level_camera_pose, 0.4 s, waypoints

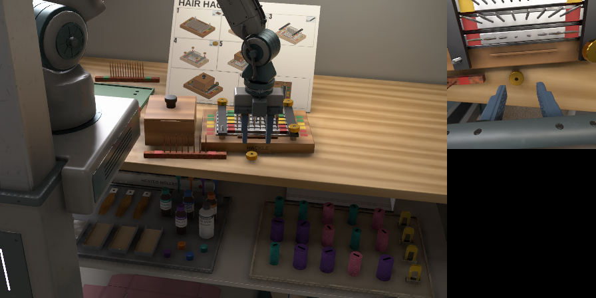R 90 655 1211, 0 100 0, 100 0 2, 44. Base. Camera 716, 1 49 87, 100 -2 0
R523664553500600500600500502044 B500500500

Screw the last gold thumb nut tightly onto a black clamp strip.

R520664553500600500600500508044
